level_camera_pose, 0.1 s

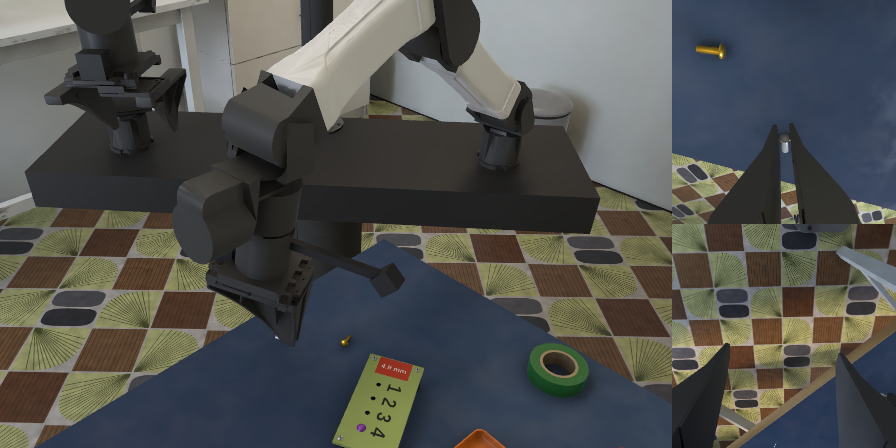R -239 326 700, 3 100 -4, 99 -3 -13, 75. L -47 488 491, -16 99 4, -28 -1 -96, 8. Camera 525, 0 57 82, 100 0 0
R440582425503600496599497487075 L488622373484599504472499404008

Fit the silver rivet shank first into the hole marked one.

R436582425502600496599497488075 L485622376485599506460500408004
